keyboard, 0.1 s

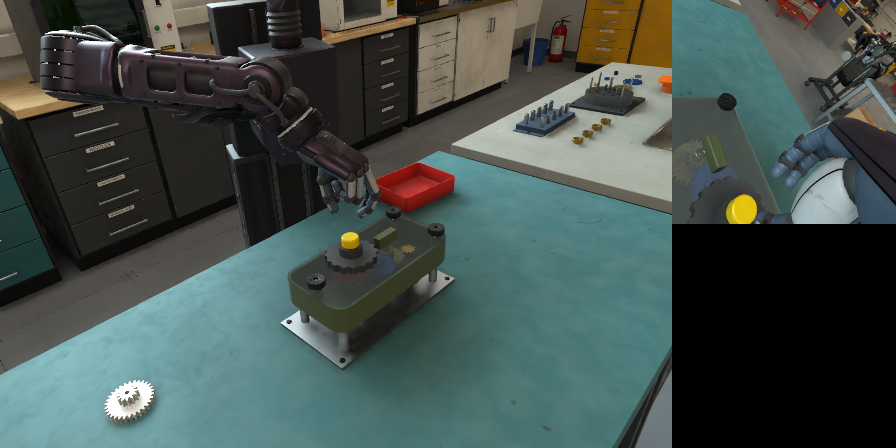R -4 325 599, 0 100 0, 97 0 -24, 27, tips 13 20 104, 19 60 105, 5 60 105, -9 33 55, -18 33 49. Camera 518, -3 51 86, 100 6 0

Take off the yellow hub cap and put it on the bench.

> x11
